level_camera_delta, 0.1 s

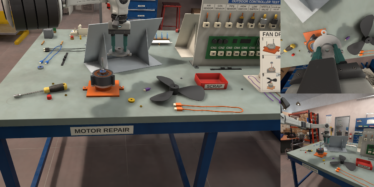R -81 406 1092, 0 100 -1, 100 0 9, 42. Base. Camera 1479, 2 51 86, 100 -4 0

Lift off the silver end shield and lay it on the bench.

R538528523501500500490 B500500500
